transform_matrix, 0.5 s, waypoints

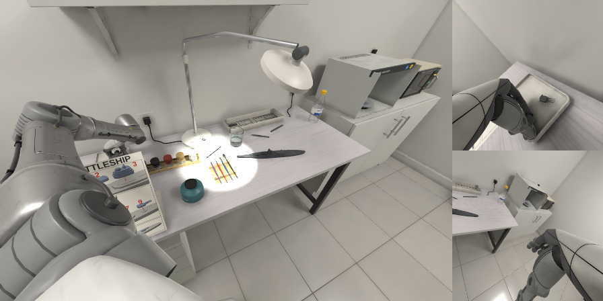R 603 -301 357, 0 0 -100, 100 0 0, 104, tips 9 -10 133, 25 112 135, 7 113 135, -11 113 131. L 341 871 9, 0 1 -100, 71 -71 0, 0, tips 18 -40 123, 19 -62 124, 7 -47 77, -11 -44 68. Base. Head 34 41. Camera 123 49 629, 62 42 -66, 57 -82 0
right matrix: -0.001 1.000 -0.002 0.603 1.000 0.001 0.000 -0.301 0.000 -0.002 -1.000 0.357; gripper: 0.104; thumb: 0.009 -0.010 0.133; index: 0.025 0.112 0.135; middle: 0.007 0.113 0.135; ring: -0.011 0.113 0.131
left matrix: 0.708 0.706 -0.001 0.341 0.706 -0.708 0.006 0.871 0.004 -0.005 -1.000 0.009; gripper: 0.000; thumb: 0.018 -0.040 0.123; index: 0.019 -0.062 0.124; middle: 0.007 -0.047 0.077; ring: -0.011 -0.044 0.068
base: 0.000 0.000 0.000
head: 0.602 0.720

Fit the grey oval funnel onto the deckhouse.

right matrix: -0.001 1.000 -0.002 0.603 1.000 0.001 -0.001 -0.301 -0.001 -0.002 -1.000 0.357
left matrix: 0.708 0.706 -0.001 0.341 0.706 -0.708 0.005 0.871 0.003 -0.004 -1.000 0.038; thumb: 0.018 -0.043 0.122; index: 0.019 -0.059 0.123; middle: 0.006 -0.047 0.077
